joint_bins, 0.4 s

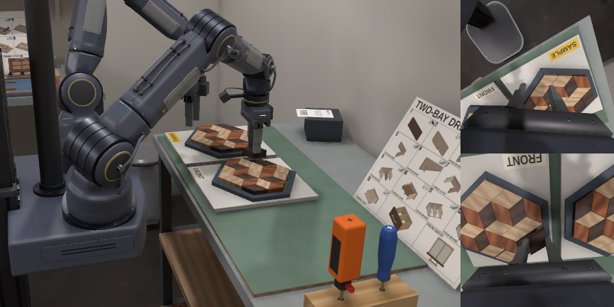R joints -31 61 7 67 -25 66 49, 511 97 83, 0 0 -100, 2 100 0, 33. L joints 4 15 -1 116 -26 51 -21, 383 268 113, -1 0 -100, 56 83 0, 46. Torso joints 540. Base. Camera -65 -1374 707, 30 87 -38, 95 -32 3

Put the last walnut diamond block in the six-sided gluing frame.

127 130 128 127 128 128 128 64 128 128 128 128 128 128 128 107 128 128 128 128
